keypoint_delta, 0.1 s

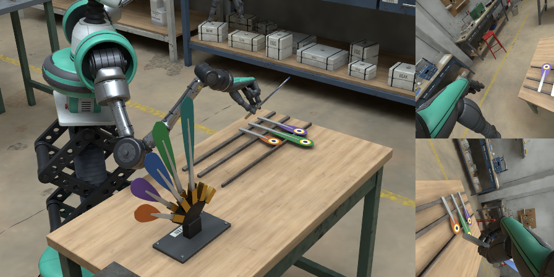R 113 839 1734, 55 82 -15, 46 -15 88, 7, tips 15 36 124, 24 57 125, 5 58 125, -10 40 60, -20 39 54. L 37 664 2137, 0 100 0, -96 0 -29, 96, tips 15 12 123, 21 -106 124, 4 -106 125, -13 -107 122, -28 -104 102. Base. Camera 1015, -2 48 88, 100 4 0

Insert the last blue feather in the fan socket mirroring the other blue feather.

R475502464510483476504490465t502520492i498490496m500491496r500500500l501500500 L500500500500500500500500500 B500500500
